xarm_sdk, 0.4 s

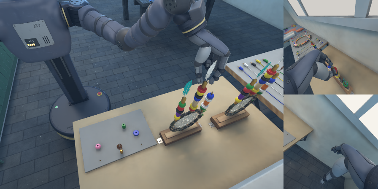R 540 -220 1035, 0 0 -100, 100 0 0, 96, tips 15 -12 123, 21 106 124, 4 106 125, -13 107 122, -28 104 102. L 712 474 1069, 31 -15 -94, -45 -89 0, 7, tips 15 -31 124, 15 -63 126, 7 -44 71, -10 -41 65, -22 -40 57. Base. Camera 907 179 1362, -57 27 -77, 41 91 2
right.set_servo_cartesian([540.0, -220.0, 1034.6, -180.0, 0.0, 90.0])
right.set_gripper_position(850)
right.move_thumb(14.9, -12.1, 123.1)
right.move_index(21.1, 105.7, 124.2)
right.move_middle(4.0, 106.3, 125.3)
right.move_ring(-12.5, 106.7, 121.6)
right.move_little(-28.2, 104.4, 102.2)
left.set_servo_cartesian([712.5, 473.6, 1068.9, -179.8, -20.3, -26.8])
left.set_gripper_position(65)
left.move_thumb(15.4, -31.1, 124.5)
left.move_index(15.4, -62.8, 125.6)
left.move_middle(6.7, -44.0, 71.1)
left.move_ring(-10.0, -40.5, 64.7)
left.move_little(-21.9, -39.9, 57.4)
base.move(0.0, 0.0, 0.0)

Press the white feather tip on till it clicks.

right.set_servo_cartesian([539.9, -219.9, 1034.7, -180.0, 0.0, 90.0])
right.move_thumb(14.9, -12.0, 123.1)
left.set_servo_cartesian([711.6, 474.6, 1069.7, -179.8, -20.3, -26.8])
left.set_gripper_position(0)
left.move_thumb(15.4, -36.5, 124.5)
left.move_index(16.5, -56.7, 125.7)
left.move_middle(5.7, -43.9, 74.5)
left.move_ring(-10.0, -40.4, 65.5)
left.move_little(-21.2, -39.3, 59.1)
base.move(-0.1, 0.0, 0.0)
